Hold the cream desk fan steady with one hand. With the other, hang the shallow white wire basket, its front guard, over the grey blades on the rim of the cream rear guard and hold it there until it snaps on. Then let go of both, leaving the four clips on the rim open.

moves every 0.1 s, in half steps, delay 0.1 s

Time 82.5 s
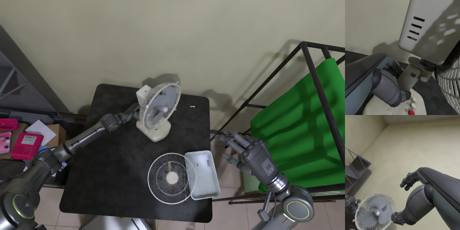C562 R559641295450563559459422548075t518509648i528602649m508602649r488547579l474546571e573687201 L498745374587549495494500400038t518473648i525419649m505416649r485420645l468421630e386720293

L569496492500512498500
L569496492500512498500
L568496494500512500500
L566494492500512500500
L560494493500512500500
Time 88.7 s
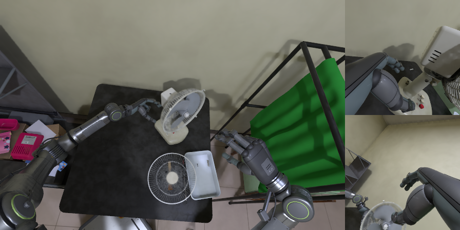C562 R559641295450563559459422548075t518509648i528602649m508602649r488547579l474546571e573687201 L505737373584548475477491403091t518497648i528390650m507387649r488452579l475454571e389715303

L490492447465494514500t500489500i500510500m500511500
L493496444466490516500t500489500i500510500m500511500
L493498442466488518500t500490500i500510500m500511500
L493498440466488520500t500490500i500510500m500511500
L494500436466488520500t500491500i500510500m500511500
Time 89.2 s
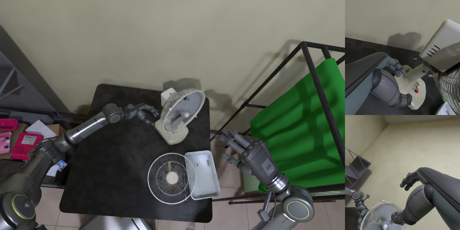C562 R559641295450563559459422548075t518509648i528602649m508602649r488547579l474546571e573687201 L502736362581550469485466407058t518481648i528406650m507404649r488452579l475454571e386714303

L496504432466490518500t500491500i500511500m500511500
L497508428464492518500t500491500i500511500m500511500
L497512426464494516500t500492500i500507500m500505500
L495514428462494517500t500497500i500505500m500506500
L493516428462494517500t500501500m500501500
